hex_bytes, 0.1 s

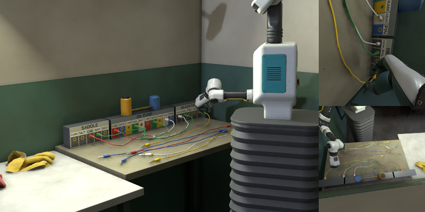R 263 540 2508, 36 71 61, -93 18 33, 12, tips 15 28 124, 15 66 126, 6 43 74, -10 40 66, -21 39 60. Base. Camera 1442, 0 20 98, 100 1 0

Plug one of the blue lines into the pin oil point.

84A7D07CB8728318B9E01800800800800800800800800800800800800800800800800800800
